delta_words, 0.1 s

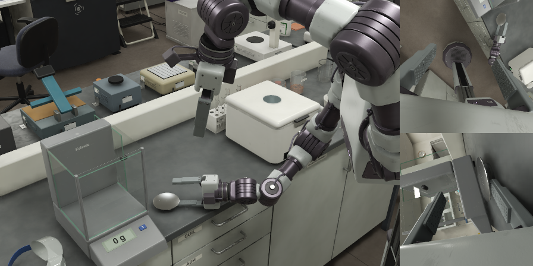R -86 1003 1261, -99 9 9, 9 100 -1, 81. L 4 480 863, -15 97 20, 17 -17 97, 104. Camera 1055, -1 52 85, 100 1 0

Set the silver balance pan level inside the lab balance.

R left 2 tipright 1 open 1 L right 0
